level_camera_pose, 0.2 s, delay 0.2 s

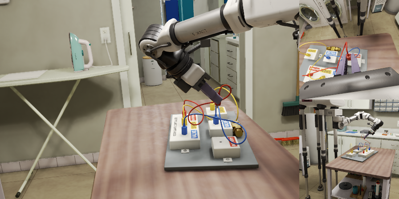R 153 246 825, 66 74 15, 22 0 -98, 12. Base. Camera 420, -2 27 96, 100 9 0
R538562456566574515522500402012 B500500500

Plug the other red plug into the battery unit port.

R538577454571563531540500408000
